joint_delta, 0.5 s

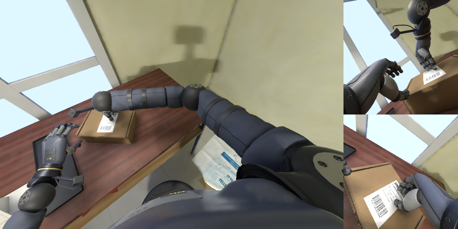R joints 72 -4 -86 78 37 -74 74, 540 181 912, -1 9 -100, 97 24 1, 24, tips 15 27 124, 21 66 126, 4 65 125, -13 67 122, -28 69 109. L joints -36 39 10 131 -42 -9 79, 447 298 954, 80 -13 -59, -58 10 -81, 53, tips 15 -11 124, 21 -79 125, 4 -79 125, -13 -80 122, -28 -82 110. Torso joints 705. Base. Head -16 54. Camera 119 -21 1407, 56 -16 -81, -28 -96 0

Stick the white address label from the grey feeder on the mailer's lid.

R494500496495500506499501t500501500i500500500m499503503l500500500 L477390611467485630498497t500497500r500500500l500501500
